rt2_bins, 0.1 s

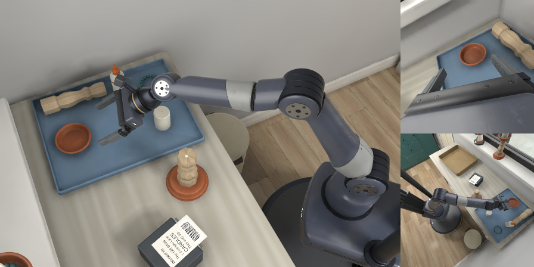R 790 154 101, 72 45 -54, 52 -85 -1, 110. Base. Camera 336 654 1080, 17 -49 -85, -94 -35 2

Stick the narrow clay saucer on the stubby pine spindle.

0 137 128 123 128 128 126 0 128 128 128
